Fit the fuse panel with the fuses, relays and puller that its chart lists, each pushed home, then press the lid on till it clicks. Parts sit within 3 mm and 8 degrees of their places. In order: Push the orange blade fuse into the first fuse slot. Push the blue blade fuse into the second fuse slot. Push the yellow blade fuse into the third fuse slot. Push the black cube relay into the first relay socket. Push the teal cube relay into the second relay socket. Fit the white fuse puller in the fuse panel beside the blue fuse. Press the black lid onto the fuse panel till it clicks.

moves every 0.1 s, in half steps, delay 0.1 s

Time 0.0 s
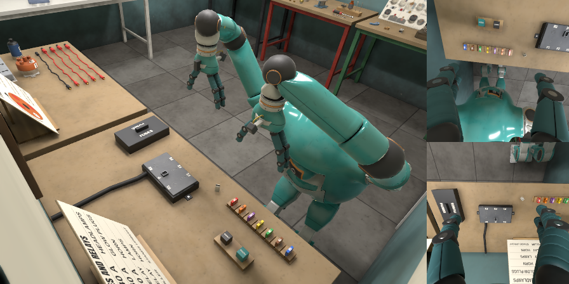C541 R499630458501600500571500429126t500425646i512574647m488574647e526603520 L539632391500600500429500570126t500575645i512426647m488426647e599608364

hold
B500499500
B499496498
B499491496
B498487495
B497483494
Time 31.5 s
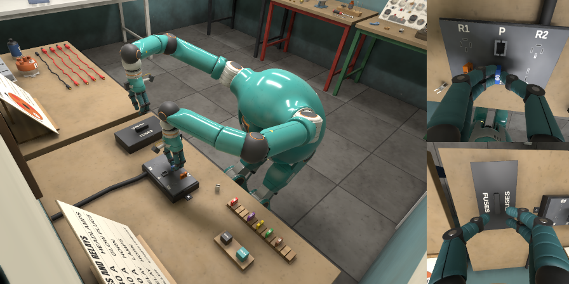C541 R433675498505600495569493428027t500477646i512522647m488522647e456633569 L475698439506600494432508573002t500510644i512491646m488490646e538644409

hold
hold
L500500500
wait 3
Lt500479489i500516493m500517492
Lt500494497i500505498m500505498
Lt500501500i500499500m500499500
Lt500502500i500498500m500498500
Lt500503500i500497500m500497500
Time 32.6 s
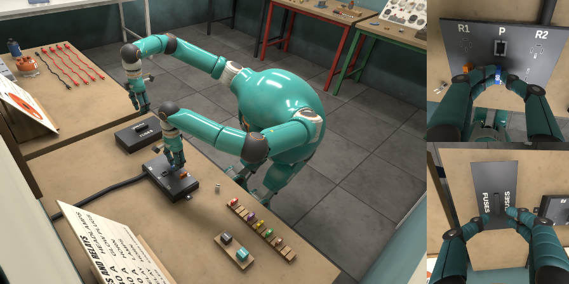C541 R433676498505600495569493428027t500477646i512522647m488522647e456633569 L475698439505600494432508573006t500512645i512489646m488489647e538644409

Lt500503500i500496500m500496500
Lt500503500
Lm500497500
Lt500502500i500498500
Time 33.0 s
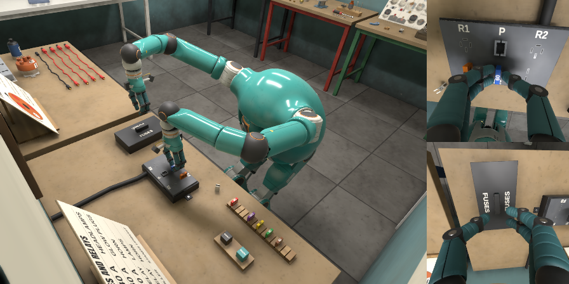C541 R433676498505600495569493428027t500477646i512522647m488522647e456633569 L475698439505600494432508573014t500516645i512485646m488485647e538644409

hold
L500496500
L502482500
L506468497
L522460484
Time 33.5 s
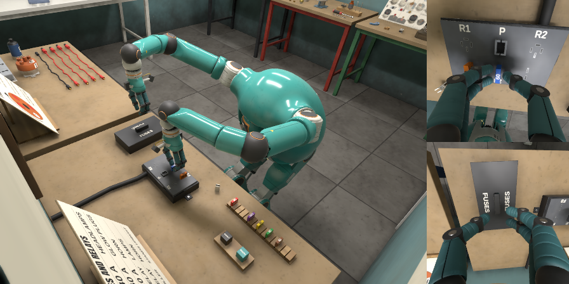C541 R433676498505600495569493428027t500477646i512522647m488522647e456633569 L475696439506600494432508573016t500517645i512484646m488484647e538642409

L539460470
L561472456
L576486446
L583494441
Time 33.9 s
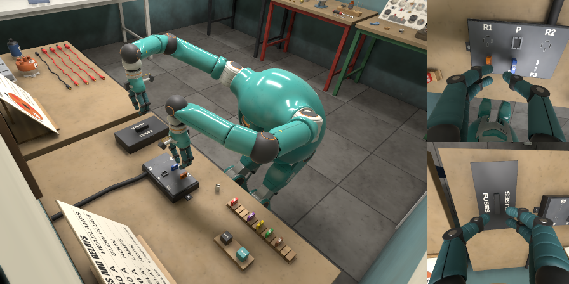C541 R433676498505600495569493428027t500477646i512522647m488522647e456633569 L483689433505600494432508573016t500517645i512484646m488484647e546640403

L585498441500502500500
L585500441
L585500441e591498462
L585500441e594492470
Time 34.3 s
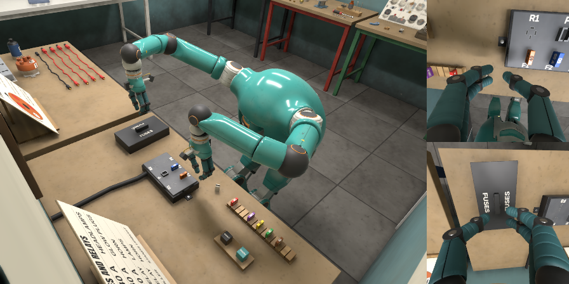C541 R433676498505600495569493428027t500477646i512522647m488522647e456633569 L504688419504600494433507574016t500517645i512484646m488484647e571640388

L583502443
L583500441500502498500
L583500441
L585500441
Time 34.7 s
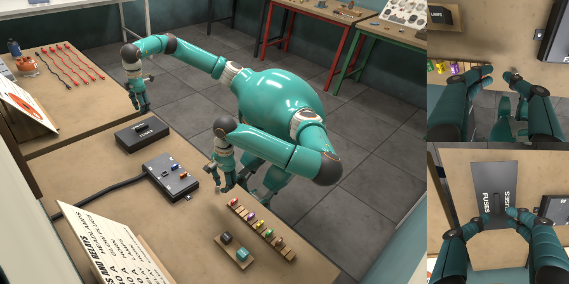C541 R433676498505600495569493428027t500477646i512522647m488522647e456633569 L520688407505600494433508574016t500517645i512484646m488484647e587640384

L585502441
L583500441
L578500444
L567500453
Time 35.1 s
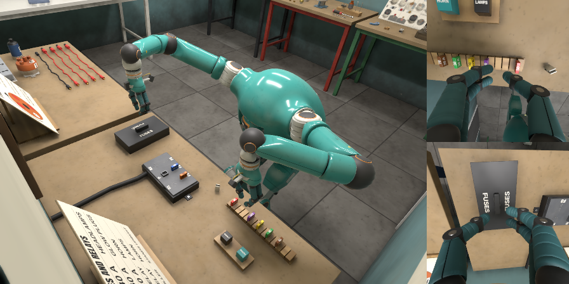C541 R433676498505600495569493428027t500477646i512522647m488522647e456633569 L539688394505600494434508574016t500517645i512484646m488484647e609641385

L554500462
L535500474
L520500484
L509500495
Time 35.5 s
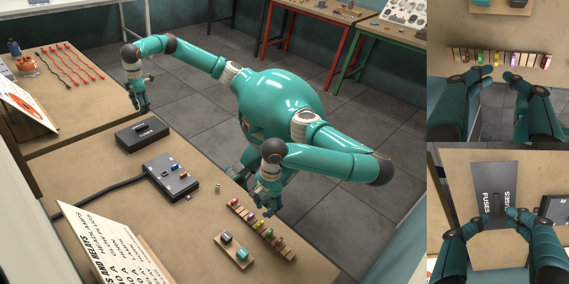C541 R433675498505600495569493428027t500477646i512522647m488522647e456633569 L552688385505600494434508574016t500517645i512484646m488484647e623641388

hold
L500500500
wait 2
L500502500
L496510498
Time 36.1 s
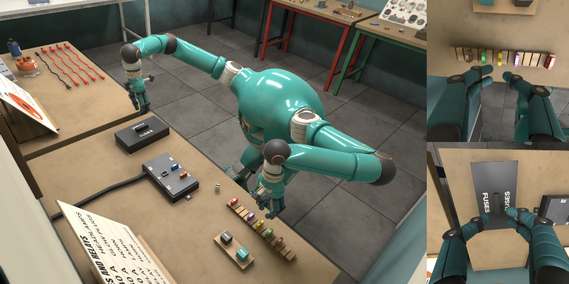C541 R433676498505600495569493428027t500477646i512522647m488522647e456633569 L553688385506600494434508574016t500517645i512484646m488484647e623641388

L494522495
L491540491
L489550491
L491548493
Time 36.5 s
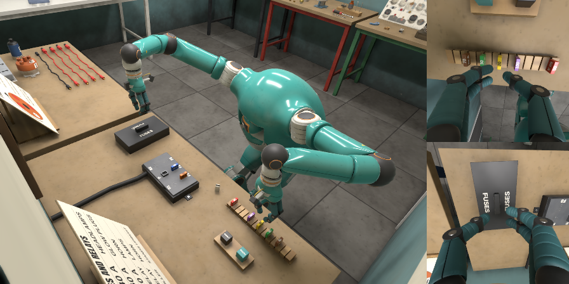C541 R433676498505600495569493428027t500477646i512522647m488522647e456633569 L551695384506600494434508574016t500517645i512484646m488484647e622642387

L496536496
L498526498
L500518500
L500510500
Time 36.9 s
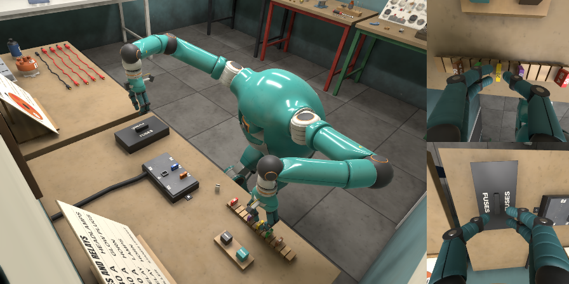C541 R433676498505600495569493428027t500477646i512522647m488522647e456633569 L550702383506600494434508574016t500517645i512484646m488484647e622643387

hold
L500500500
hold
Lt500497500i500504500m500505500
Lt500496500i500505500
Lm500506500
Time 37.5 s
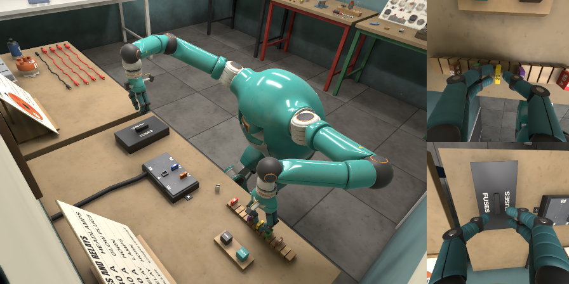C541 R433676498505600495569493428027t500477646i512522647m488522647e456633569 L550703383506600494434508574013t500516645i512486647m488486647e622643387

Lt500496501i500505500m500506500
Lt500496501i500505500m500506500
Lt500501500i500502500m500501499
Lt500489494i500508496m500509495
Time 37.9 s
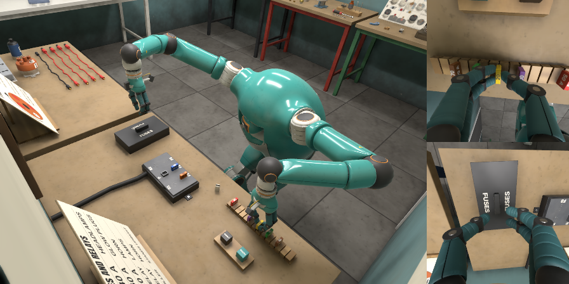C541 R433676498505600495569493428027t500477646i512522647m488522647e456633569 L550703383506600494434508574006t500513646i512489647m488490648e622643387

Lt500478488i500516492m500518491
L500498500t500470482i500522488m500523488
L500490500
L500476500m500523488
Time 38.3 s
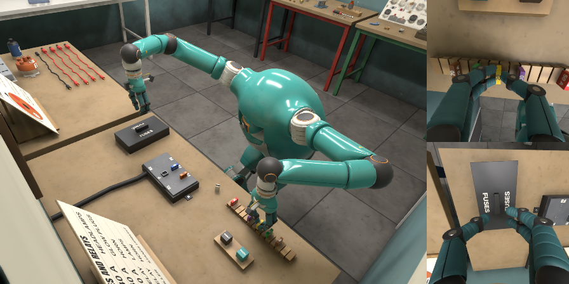C541 R433676498505600495569493428027t500477646i512522647m488522647e456633569 L550702383506600494434508574002t500511645i512491646m488492646e622643387

L500454502
L498438504i500522488
L487436511
L474440521e465490492
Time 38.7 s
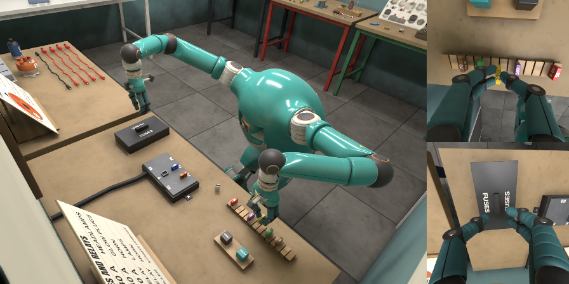C541 R433676498505600495569493428027t500477646i512522647m488522647e456633569 L550693383505600494434508574002t500511644i512491646m488491646e621642387

L458452534e449486490
L443466546
L429480557
L419490564
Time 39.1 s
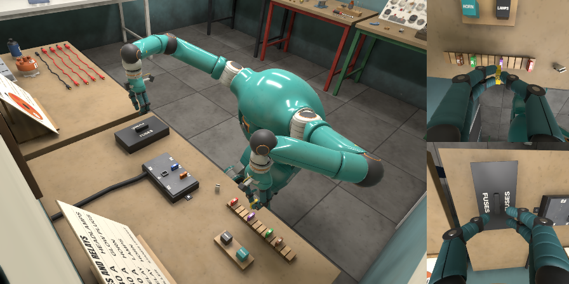C541 R433676498505600495569493428027t500477646i512522647m488522647e456633569 L541683390505600494433508574002t500511644i512491646m488491646e611640385

L416498567
L416500567e399490507
L414500567e400486515
L414500567
